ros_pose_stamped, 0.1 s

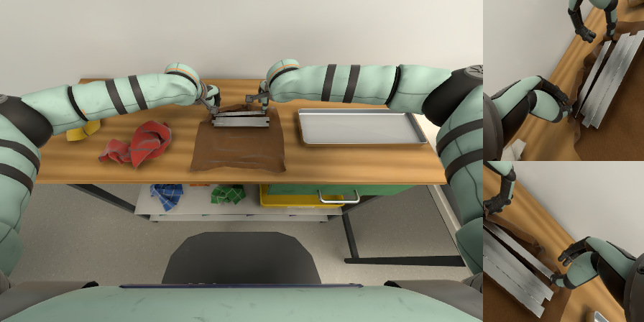R 579 -69 895, 3 7 -100, 100 5 3, 27, tips 12 19 104, 18 60 105, 3 59 105. L 568 89 885, 3 -1 -100, -93 36 -3, 0, tips 13 -35 102, 18 -47 104, 3 -47 103. Base. Head 0 55. Camera 127 0 1354, 47 0 -88, 0 -100 0
right_pose: {position: {x: 0.5790, y: -0.0693, z: 0.8950}, orientation: {x: -0.688, y: -0.725, z: -0.035, w: 0.015}}
right_gripper: {position: 0.0275}
right_thumb: {thumb_x: 0.0123, thumb_y: 0.0194, thumb_z: 0.1041}
right_index: {index_x: 0.0180, index_y: 0.0596, index_z: 0.1052}
right_middle: {middle_x: 0.0033, middle_y: 0.0594, middle_z: 0.1050}
left_pose: {position: {x: 0.5680, y: 0.0887, z: 0.8854}, orientation: {x: -0.564, y: 0.825, z: -0.013, w: 0.010}}
left_gripper: {position: 0.0000}
left_thumb: {thumb_x: 0.0129, thumb_y: -0.0352, thumb_z: 0.1020}
left_index: {index_x: 0.0175, index_y: -0.0471, index_z: 0.1040}
left_middle: {middle_x: 0.0032, middle_y: -0.0473, middle_z: 0.1034}
base: {forward: 0.0000, left: 0.0000, turn_left: 0.000}
head: {pan: -0.002, tilt: 0.960}

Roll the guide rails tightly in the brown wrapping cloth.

right_gripper: {position: 0.0273}
right_thumb: {thumb_x: 0.0124, thumb_y: 0.0192, thumb_z: 0.1041}
right_index: {index_x: 0.0180, index_y: 0.0597, index_z: 0.1051}
right_middle: {middle_x: 0.0033, middle_y: 0.0595, middle_z: 0.1050}
left_pose: {position: {x: 0.5682, y: 0.0889, z: 0.8897}, orientation: {x: -0.564, y: 0.825, z: -0.012, w: 0.009}}
left_thumb: {thumb_x: 0.0142, thumb_y: -0.0430, thumb_z: 0.0990}
left_index: {index_x: 0.0170, index_y: -0.0392, index_z: 0.1009}
left_middle: {middle_x: 0.0033, middle_y: -0.0456, middle_z: 0.1027}
base: {forward: 0.0000, left: 0.0002, turn_left: 0.000}
head: {pan: -0.004, tilt: 0.960}
